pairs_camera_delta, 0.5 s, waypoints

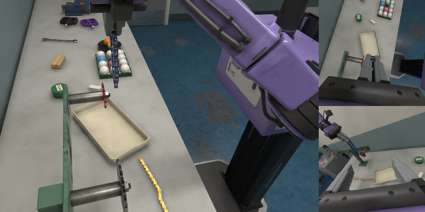R 18 -367 732, -65 66 -39, -69 -28 67, 94. L -93 -158 479, -26 31 92, 93 -16 32, 9. Base. Camera 641, 8 -75 -65

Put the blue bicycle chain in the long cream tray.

R: position x=+0 y=+0 z=+0 | L: position x=+35 y=+37 z=+114 rotation rx=-2.6 ry=-8.7 rz=-2.2 grip=-9 | base forward=+0 left=+0 turn_left=+0.0
